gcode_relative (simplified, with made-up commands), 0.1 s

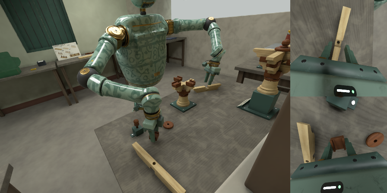R 459 -368 39, 0 0 -100, -39 92 0, 37. L 423 245 71, -12 -17 -98, -82 58 0, 40. Base. Camera 788 -667 510, -67 55 -50, 68 72 -11

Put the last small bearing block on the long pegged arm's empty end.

T1 G91 G1 X1.0 Y13.7 Z17.3 A-0.2 B0.1 C2.0 S0.0
